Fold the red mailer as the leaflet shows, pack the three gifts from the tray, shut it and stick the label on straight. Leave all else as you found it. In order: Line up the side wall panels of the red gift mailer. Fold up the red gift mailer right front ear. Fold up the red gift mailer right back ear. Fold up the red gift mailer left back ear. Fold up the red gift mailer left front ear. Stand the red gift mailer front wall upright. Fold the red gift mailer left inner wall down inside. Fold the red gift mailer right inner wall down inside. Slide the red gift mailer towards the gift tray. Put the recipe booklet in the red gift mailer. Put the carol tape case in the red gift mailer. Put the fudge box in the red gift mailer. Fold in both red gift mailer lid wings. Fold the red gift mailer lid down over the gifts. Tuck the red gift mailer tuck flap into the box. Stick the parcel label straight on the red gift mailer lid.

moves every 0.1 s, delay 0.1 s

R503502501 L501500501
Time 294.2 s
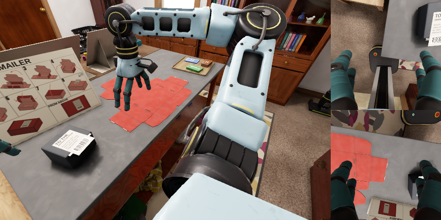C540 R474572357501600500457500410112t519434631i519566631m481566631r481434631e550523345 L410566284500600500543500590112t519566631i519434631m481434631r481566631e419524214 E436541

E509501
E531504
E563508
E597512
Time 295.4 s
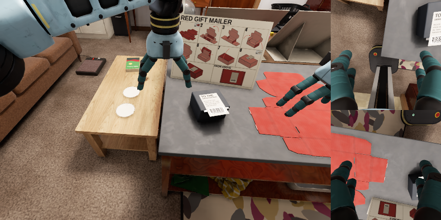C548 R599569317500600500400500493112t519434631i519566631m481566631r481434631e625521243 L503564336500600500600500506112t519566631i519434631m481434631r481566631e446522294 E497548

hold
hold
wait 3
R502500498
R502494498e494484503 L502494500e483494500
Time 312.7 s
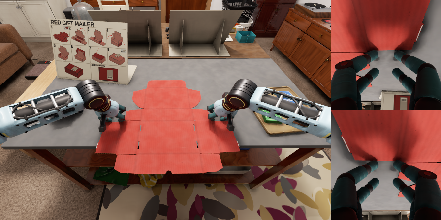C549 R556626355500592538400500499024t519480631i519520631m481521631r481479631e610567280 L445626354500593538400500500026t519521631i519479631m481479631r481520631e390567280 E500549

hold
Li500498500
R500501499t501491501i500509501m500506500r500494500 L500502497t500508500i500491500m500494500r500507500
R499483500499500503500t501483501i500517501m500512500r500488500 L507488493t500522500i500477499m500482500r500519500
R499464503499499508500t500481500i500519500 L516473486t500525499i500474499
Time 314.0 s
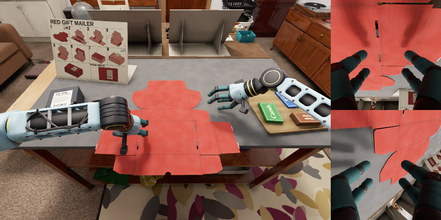C549 R553615366433569527427432492051t518467631i519534631m481533631r481467631e611571277 L471619328499592540400500499063t519539631i519461631m481462631r481539631e396567286 E500549

R491514526499496535500 L546503453501500499500
R484524524500497527500 L546504454501500499500
R483523515500498516500 L543506455
L539509460501501500500
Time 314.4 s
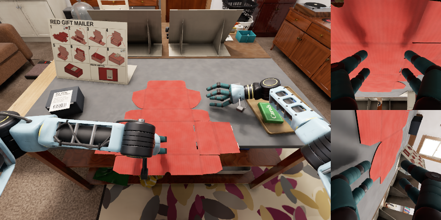C549 R550619375410537522460409490050t518467631i519533631m481533631r481467631e595580287 L487620312500591542400500499063t519539631i519461631m481462631r481539631e409572293 E500549

L527516470
L516522483
L505526493
R497501500 L500525498500500499500
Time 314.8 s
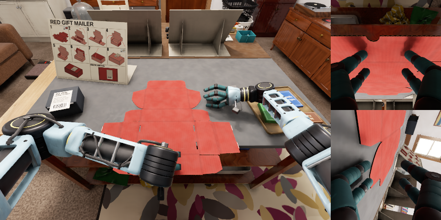C549 R548620376408534521464407490050t518467631i519533631m481533631r481467631e587581292 L496625303499591542400500500063t519539631i519461631m481462631r481539631e422578297 E500549

R487501501 L499518499
R477501502
R469501503
R466500503
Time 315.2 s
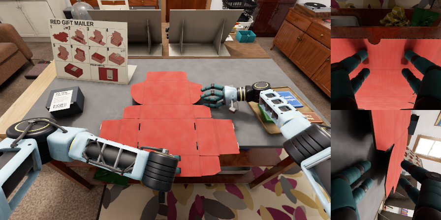C549 R544621377408534521463408490050t518467631i519533631m481533631r481467631e587582291 L497631303500591542400500499062t519539631i519461631m481462631r481539631e422581296 E500549

R465501503
R467500503e492500504 L499499500
R478500502 L499490500t499499499e500491504
R489500501 L499480503
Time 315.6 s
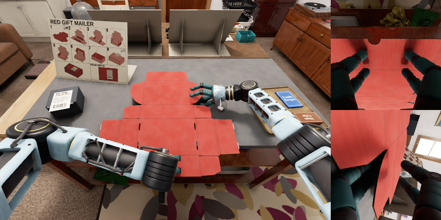C549 R532621378408534521463408490050t518467631i519533631m481533631r481467631e584583292 L497630303500591542400500499062t519539631i519461631m481462631r481539631e422580296 E500549

L497473513503500500500
R499500499 L495474525506500500500
L492482540510500500500t501501501
L489491550513500500500
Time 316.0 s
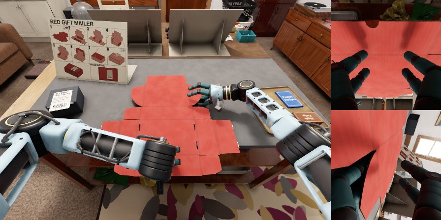C549 R531620378408534521463408490050t518467631i519533631m481533631r481467631e583583292 L496621309500589546400500500061t518538630i519461631m481462631r481539631e421576297 E500549

L488499554515500500500
L489505550514500500500
L493511535510500500500
L497516520
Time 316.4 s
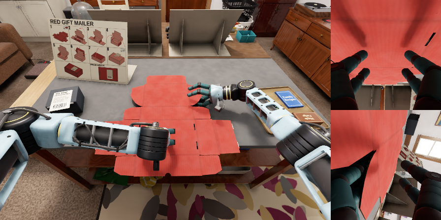C549 R531620378408534521463408490050t518467631i519533631m481533631r481467631e584583292 L492621327500581559400500499062t519539631i519461631m481462631r481539631e417572297 E500549

L500519508
L501519503
L500514501
hold
